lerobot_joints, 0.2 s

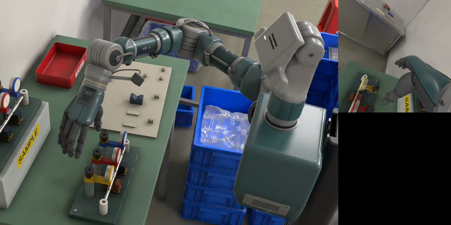R joints 85 36 -74 101 -76 64 158, 497 43 246, 0 9 -100, 10 99 9, 96, tips 15 -12 123, 21 106 124, 4 106 125, -13 107 122, -28 104 102. Torso joints 717. Base. Camera 115 884 1183, 16 -73 -67, -95 -29 10
{"j1.pos": 85.4, "j2.pos": 36.1, "j3.pos": -74.4, "j4.pos": 101.2, "j5.pos": -76.2, "j6.pos": 63.8, "j7.pos": 158.1, "grip.pos": 100, "thumb_x.pos": 15.0, "thumb_y.pos": -12.1, "thumb_z.pos": 123.1, "index_x.pos": 21.1, "index_y.pos": 105.7, "index_z.pos": 124.2, "middle_x.pos": 4.0, "middle_y.pos": 106.4, "middle_z.pos": 125.3, "ring_x.pos": -12.5, "ring_y.pos": 106.7, "ring_z.pos": 121.6, "little_x.pos": -28.1, "little_y.pos": 104.4, "little_z.pos": 102.2, "t1.pos": 716.6, "forward.pos": 0.0, "left.pos": 0.0, "turn_left.pos": 0.0}

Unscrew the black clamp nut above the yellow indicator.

{"j1.pos": 86.1, "j2.pos": 35.0, "j3.pos": -75.1, "j4.pos": 100.9, "j5.pos": -78.5, "j6.pos": 67.0, "j7.pos": 159.6, "grip.pos": 100, "thumb_x.pos": 14.9, "thumb_y.pos": -12.0, "thumb_z.pos": 123.1, "index_x.pos": 21.1, "index_y.pos": 105.6, "index_z.pos": 124.2, "middle_x.pos": 3.9, "middle_y.pos": 106.3, "middle_z.pos": 125.3, "ring_x.pos": -12.6, "ring_y.pos": 106.7, "ring_z.pos": 121.6, "little_x.pos": -28.2, "little_y.pos": 104.3, "little_z.pos": 102.2, "t1.pos": 717.7, "forward.pos": -0.1, "left.pos": -0.3, "turn_left.pos": 0.0}
